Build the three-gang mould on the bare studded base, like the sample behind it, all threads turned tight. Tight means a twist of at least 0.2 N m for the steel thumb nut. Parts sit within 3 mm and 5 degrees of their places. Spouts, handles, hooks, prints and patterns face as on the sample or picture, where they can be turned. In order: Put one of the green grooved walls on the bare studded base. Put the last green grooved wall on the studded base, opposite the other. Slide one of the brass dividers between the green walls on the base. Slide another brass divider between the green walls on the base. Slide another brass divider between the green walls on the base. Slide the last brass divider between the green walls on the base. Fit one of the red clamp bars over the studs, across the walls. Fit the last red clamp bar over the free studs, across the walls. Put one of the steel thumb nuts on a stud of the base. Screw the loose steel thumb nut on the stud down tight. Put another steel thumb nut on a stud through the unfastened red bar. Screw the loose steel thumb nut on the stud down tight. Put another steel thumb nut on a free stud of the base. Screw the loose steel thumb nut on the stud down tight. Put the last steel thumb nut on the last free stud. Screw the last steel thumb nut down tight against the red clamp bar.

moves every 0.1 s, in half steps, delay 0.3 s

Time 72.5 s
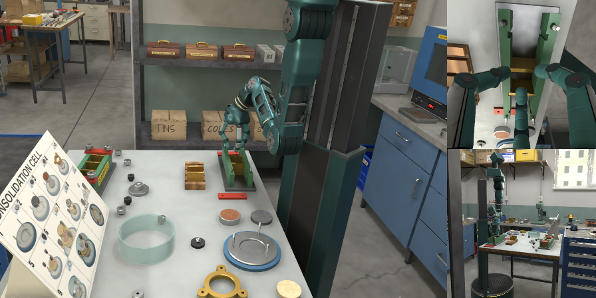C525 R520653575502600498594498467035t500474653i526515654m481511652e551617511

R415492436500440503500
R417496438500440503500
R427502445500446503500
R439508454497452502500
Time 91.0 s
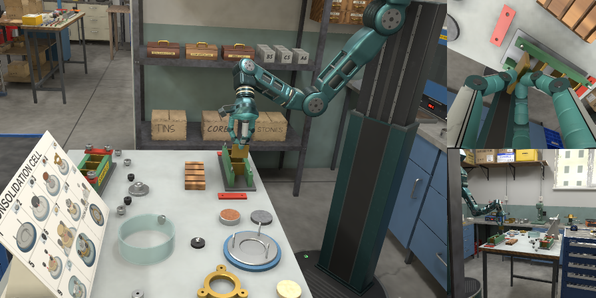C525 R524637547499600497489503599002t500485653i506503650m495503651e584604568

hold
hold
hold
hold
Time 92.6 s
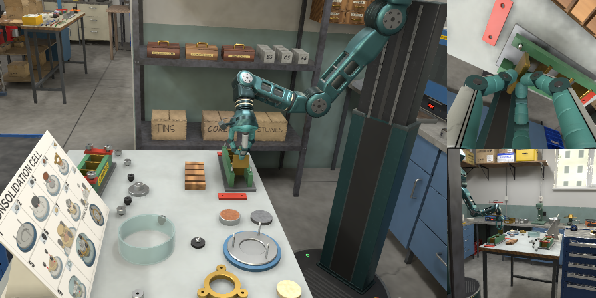C525 R524649547501600499489502599002t500485653i506503650m495503651e586605570

hold
R500500500
R501502502
hold
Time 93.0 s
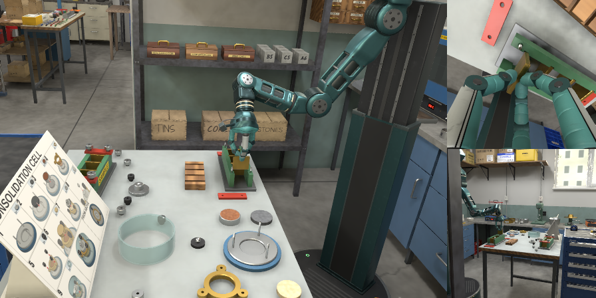C525 R524650548501600498489502599002t500485653i506503650m495503651e587605570

hold
hold
R502504499
R502510499
R502514499502498499500
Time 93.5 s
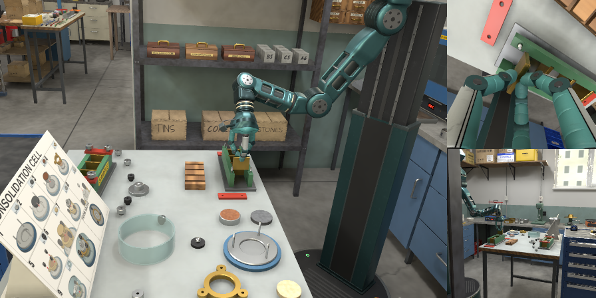C525 R525650548501600498489502599002t500485653i506503650m495503651e587606570

R501512502
R500508500500500500500
hold
hold
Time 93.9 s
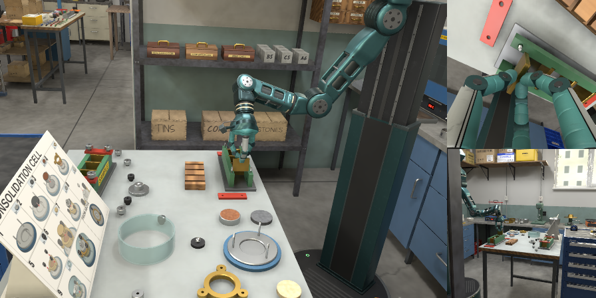C525 R525652548501600499489501599002t500485653i505503650m495503651e587606570

hold
R501514502
R500532500
R500540500
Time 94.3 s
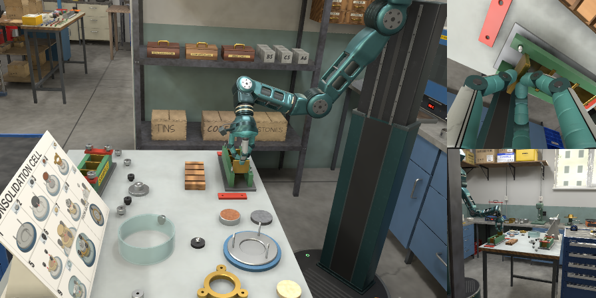C525 R525653548501600499489501599002t500485653i505503650m495503651e587606570

R500538500
R500530500
R502522499
R500510500
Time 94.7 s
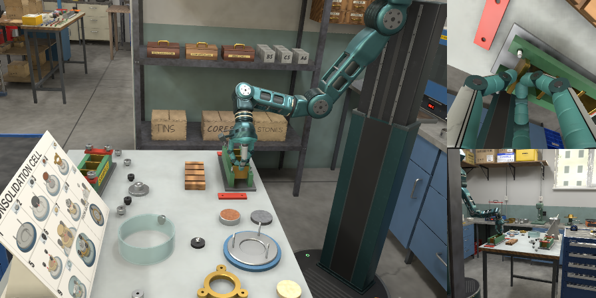C525 R525660548501600499489501599002t500485653i505503650m495503651e588606570

hold
R500502500
hold
R500504500t500526484i475485478m526485477
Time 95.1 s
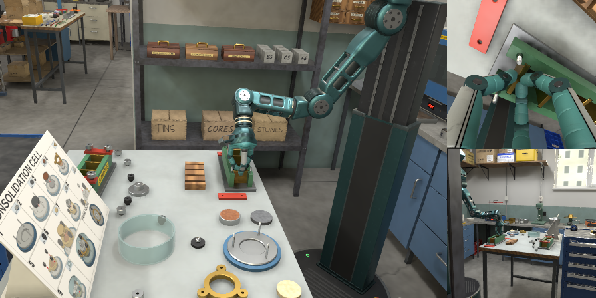C525 R525663548501600499489501599001t500485653i505503650m495503651e588606570

R500502500t500509496i490494494m510494494
Rt500499500i501500500m499500500
R500500500t500499500
Rt500499500i501501500m499501500
Rt500499499i501501499m499501499
Rt500496499i506504500m494504500
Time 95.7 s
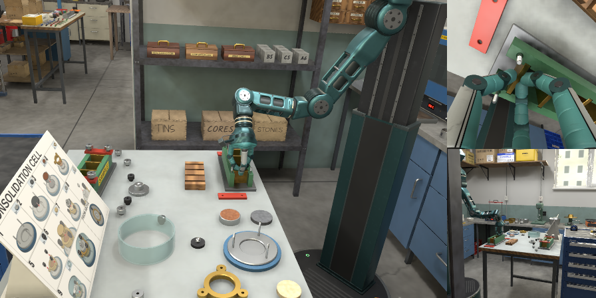C525 R525663548501600499489501599004t500483653i506504651m494504651e588606570

Rt500496499i509505501m491505500
Ri510506502m491505501
R500500500t500501500i510506503m492505502
R500492500t500503500i510506503m492505503
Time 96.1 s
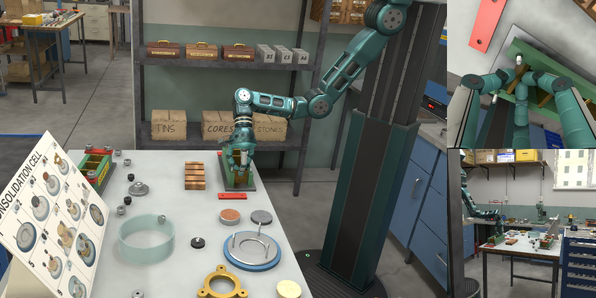C525 R525664548501600499489501599010t500481653i509505650m491505651e588606570

R500474500i510506504m492505504
R500456500m493504503
R500444500i502501501m498501501
R500446500i496498499m502499499
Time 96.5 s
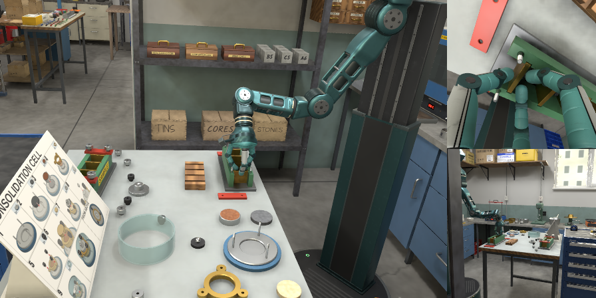C525 R525662548501600499489501599020t500479653i515509651m485509651e588606570

R500456500i495497499m504498499
R500470500
hold
hold
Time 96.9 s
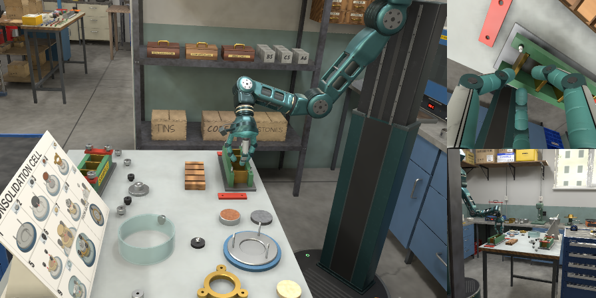C525 R525652548501600499489501599028t500481652i521512653m480512653e587606570

R500500500
hold
Rt500498501i502501501m498501501
Rt500483505i514508505m486508505
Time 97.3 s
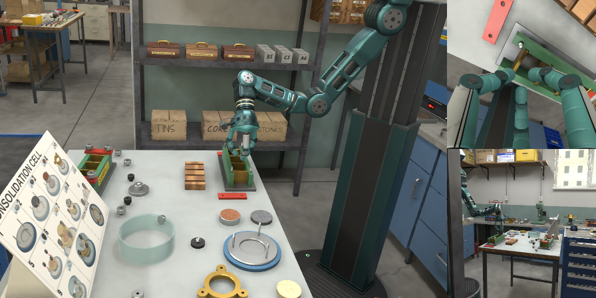C525 R525648548501600499489501599022t500481653i517510653m483510652e587605570

Rt500463505i534520505m466520505
Rt500449501i547527500m452527500
Rt500455496i542524495m457525495
Rt500471495
Rt500484496i512507496
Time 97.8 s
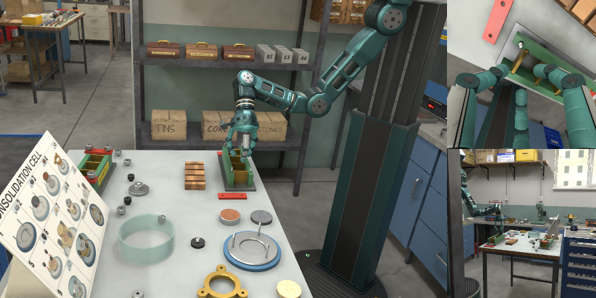C525 R525648548501600499489501599055t500463657i531518657m470517657e587605570

Rt500493498
hold
R500500503t500505500i498499500m502499500
R496502524500510500500t500514500i493496500m507496500
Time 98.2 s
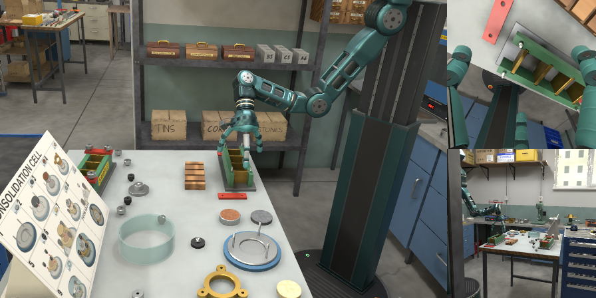C525 R525648548501600499489501599148t500417653i571541653m428542653e587605570

R492504552500524500500i490494500m510494500
R486506584502540499500t500510500i491495500m510494500
R482506607502550499500t500506500i491495500m509495500
R480506621500556500500t500505500i491495500m510494500
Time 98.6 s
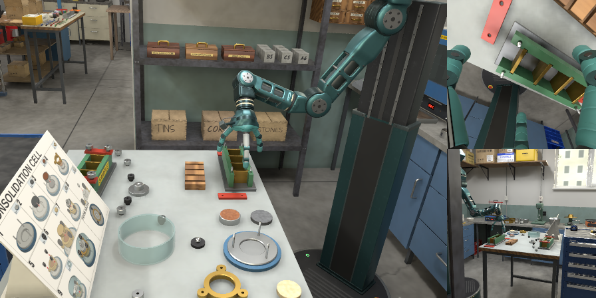C525 R524648549501600499491501600144t500421653i570540653m430540653e587605570

R482508627500560500500t500504500i491495500m510494500
R483512629499562498500t500505500i491495500m510494500
R484514626500560500500t500507500i490494500m510494500
R488528618501554502500t500508500i490494500m510494500
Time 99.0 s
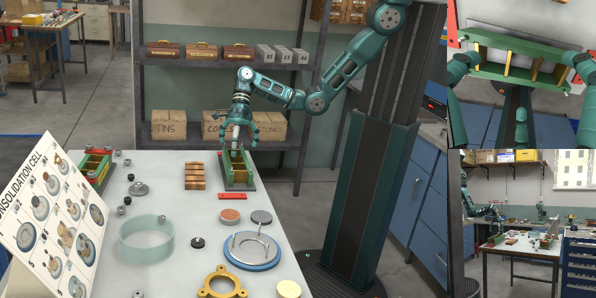C525 R521650570501600498525501597117t500432653i558533653m443533653e589606578

R493542602503546500500t500508500i490494500m509495500
R498558572504534502500t500508500i496498500m504498500
R497566542507520502500t500508500i496497500m504498500
R499562518506508501500t500508500
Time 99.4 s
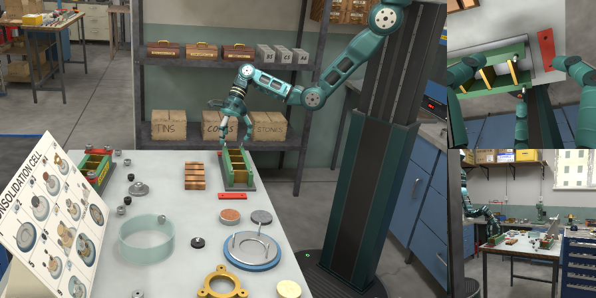C525 R518653597501600497564502577094t500440653i546527653m455526653e589605588

R498546504503502500500t500501499i496498499m504498499
R499526498t500512498i482490496m517490496
R500510497t500504500i499500500m500500499
Rt500509499i492496499m507496499
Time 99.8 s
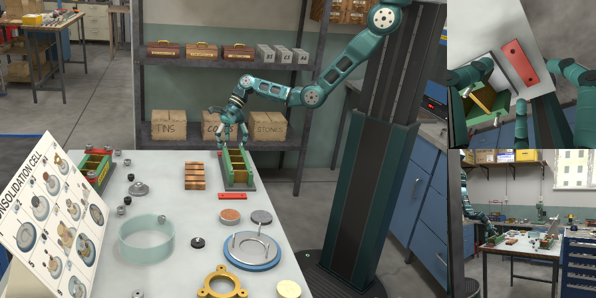C525 R517666608501600499576500564078t500450653i540523653m460523653e590605591

Rt500498501i508505502m492505502
R500500500
R500510500i507504501
R500520500501500502500
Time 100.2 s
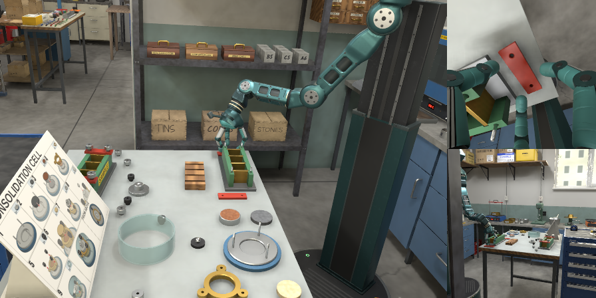C525 R517670608500600500577500564062t500457652i533519652m467519651e590605591

R500522500
R503518500
R501510507
R498504514
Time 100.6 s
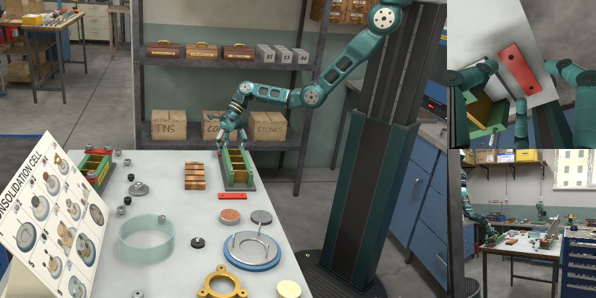C525 R517672608500600500576500564072t500455653i538522653m462522653e590605591

R496500518
R496500518
R497500512
hold
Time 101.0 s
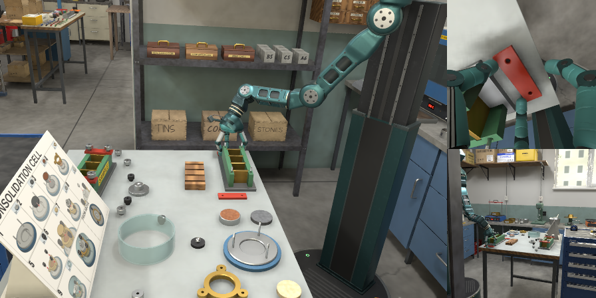C525 R517674609500600500576500565073t500455653i539522653m461522653e589604592

R500498497
R501494494t500503497i498499497m502499497
R502492493t500507490i493496489m507496489
R502492493t500509488i494497491m504498493
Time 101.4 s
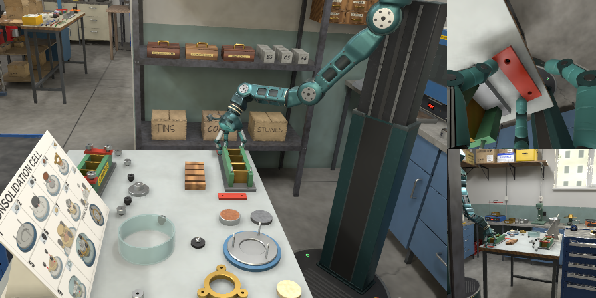C525 R517674612500600500576500564073t500455653i539522653m461522653e588603594

R502494493t500504494i496498493m503498493
R501496494t500503495i497498494m503498494
Rt500508499i490494497m511494496
Rt500498502i499500498m501499498
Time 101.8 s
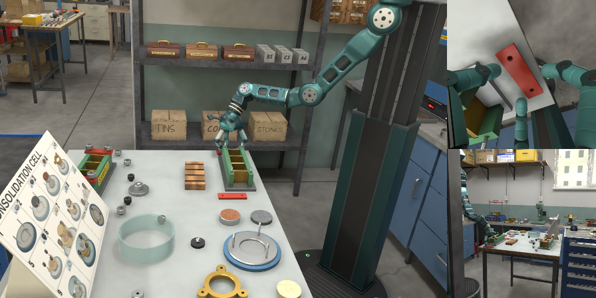C525 R517673611499600500576500564058t500462644i532519644m467519645e589604593

Rt500499499i501501499m499500499
Rt500503499i494497496m506497496
R500502500t500499499i502501499m498501499
R500516497t500499498
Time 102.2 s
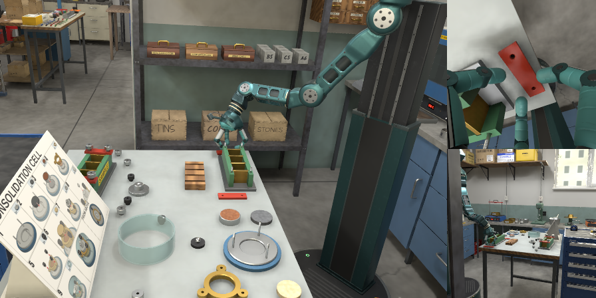C525 R517672610500600500576500565045t500468642i526515640m474515640e589604592

R500530497499498498500
R500536497t500500499i502501501
R498532501
R500520500
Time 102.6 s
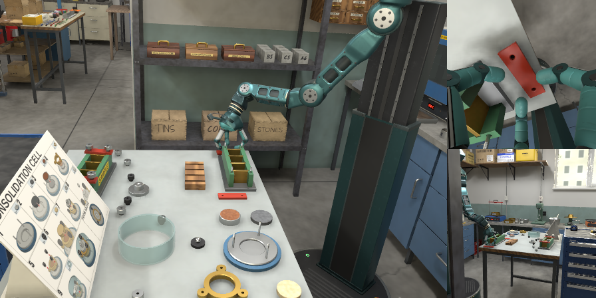C525 R517674610500600500576500564049t500466640i528516638m472516638e589604593

hold
Rt500505498i496498498m505497498
hold
hold
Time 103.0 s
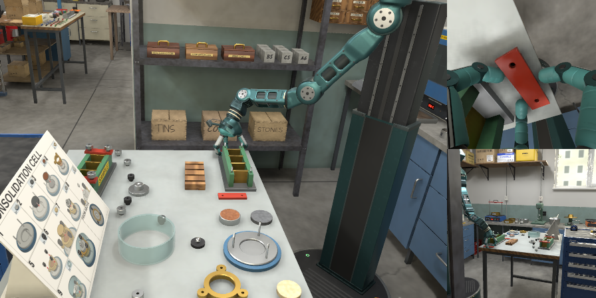C525 R517679610500600500576500565051t500466639i529517639m470517639e587602594

Ri496498499m504498499
Rt500496502i499500500m505497500
hold
Rt500499501m501500500
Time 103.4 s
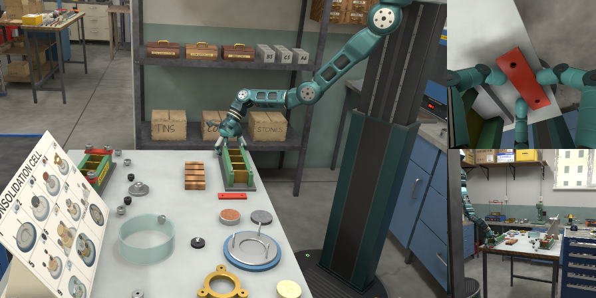C525 R517680610500600500576500565043t500471637i526515637m474515637e587602594

Rt500507497i495497497m504498497
Rt500510496i490494495m508495495
Rt500512495i486492493m512493493
Rm510494494
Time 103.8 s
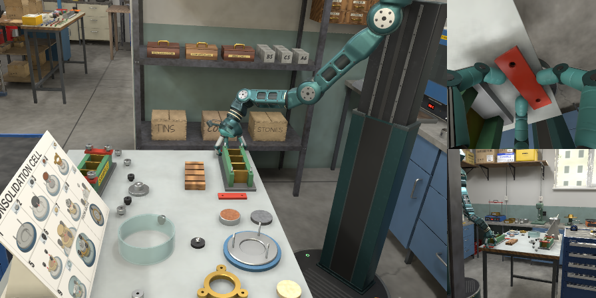C525 R517680610500600500576500565042t500469637i526515637m477513637e587602594

R500500500
Ri486492493
hold
hold
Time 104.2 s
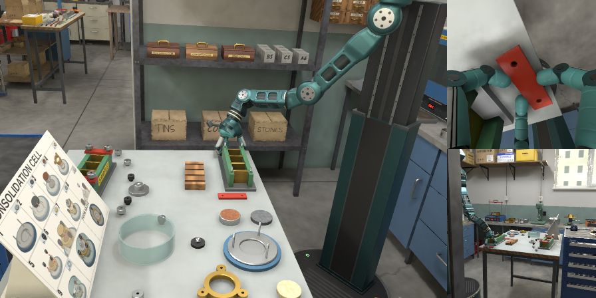C525 R517680610500600500576500565035t500476635i526515636m480512635e587602594

R500476500
R500450500
R498422507497504500500
R503408510494508499500
R504406499496510501500
R508420478498512501500
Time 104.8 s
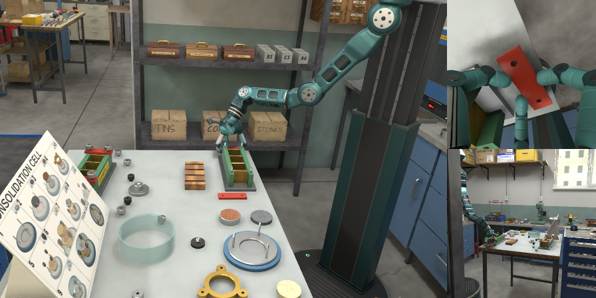C525 R517675610500600500576500565035t500476636i526515636m480512635e588603593

R509438450502508499500
R509452427
R510468421502502499500
R509484430
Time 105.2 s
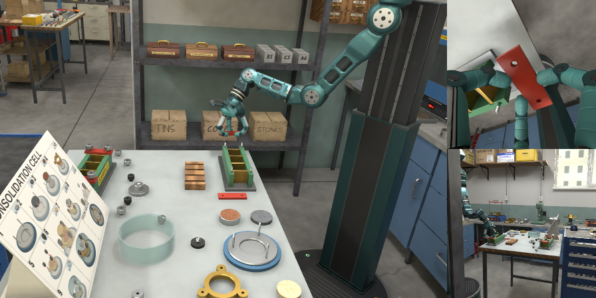C525 R518657609499600497580502560035t500476636i526515636m480512635e591605592

R506508452
R504528472
R503538488
R500536497
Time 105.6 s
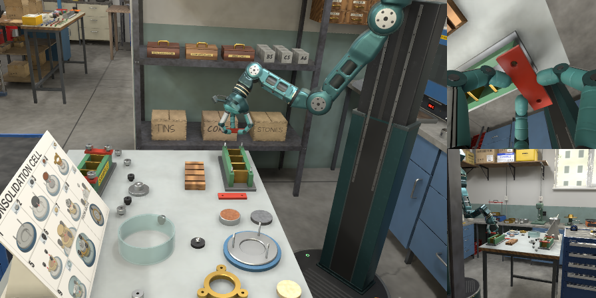C525 R520650594500600499582501558035t500476636i526515636m480512635e595609584

R500522500
hold
hold
hold
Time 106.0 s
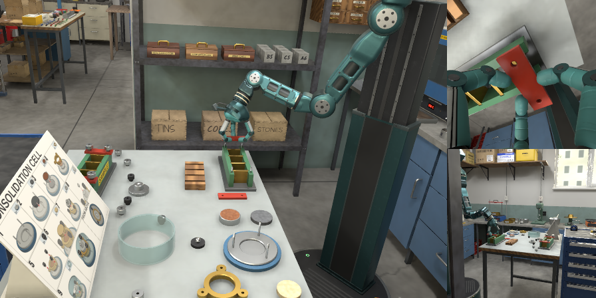C525 R520657590500600498582501558035t500476636i526515636m480512635e597610582

R501508502
R501518502
R503524500
R503524500
R503522500
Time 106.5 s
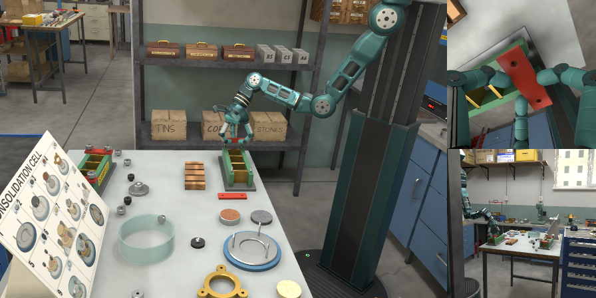C525 R520658590500600498582501558035t500476636i526515636m480512635e597610582

R503520500
R502514499
hold
R503504500500500500500
